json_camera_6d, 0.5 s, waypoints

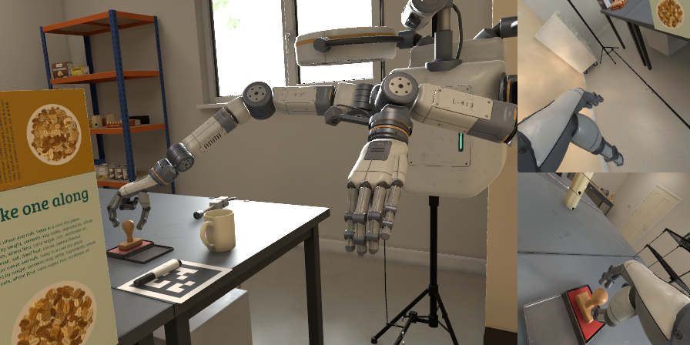R -346 134 1180, -19 97 14, -97 -17 -16, 44, tips 15 17 125, 24 76 125, 7 77 126, -10 41 65, -21 39 59. L 164 89 667, 7 98 17, 53 -18 82, 96, tips 15 12 123, 21 -106 124, 4 -106 125, -13 -107 122, -28 -104 102. Camera 1136, -7 -98 -17
{"right": {"position": [-0.346, 0.134, 1.180], "rotation": [0.130, 0.166, -0.978, -0.972, -0.172, -0.158], "gripper": 0.044, "thumb": [0.015, 0.017, 0.125], "index": [0.024, 0.076, 0.125], "middle": [0.007, 0.077, 0.126], "ring": [-0.010, 0.041, 0.065], "little": [-0.021, 0.039, 0.059]}, "left": {"position": [0.164, 0.089, 0.667], "rotation": [-0.842, -0.038, 0.538, 0.535, -0.183, 0.825], "gripper": 0.096, "thumb": [0.015, 0.012, 0.123], "index": [0.021, -0.106, 0.124], "middle": [0.004, -0.106, 0.125], "ring": [-0.013, -0.107, 0.122], "little": [-0.028, -0.104, 0.102]}}

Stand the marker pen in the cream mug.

{"right": {"position": [-0.339, 0.097, 1.153], "rotation": [0.130, 0.165, -0.978, -0.972, -0.173, -0.159], "gripper": 0.033, "thumb": [0.015, 0.023, 0.124], "index": [0.024, 0.074, 0.125], "middle": [0.007, 0.074, 0.125], "ring": [-0.010, 0.041, 0.065], "little": [-0.021, 0.039, 0.059]}, "left": {"position": [0.164, 0.088, 0.667], "rotation": [-0.842, -0.038, 0.537, 0.534, -0.183, 0.825], "gripper": 0.096, "thumb": [0.015, 0.012, 0.123], "index": [0.021, -0.106, 0.124], "middle": [0.004, -0.106, 0.125], "ring": [-0.013, -0.107, 0.122], "little": [-0.028, -0.104, 0.102]}}
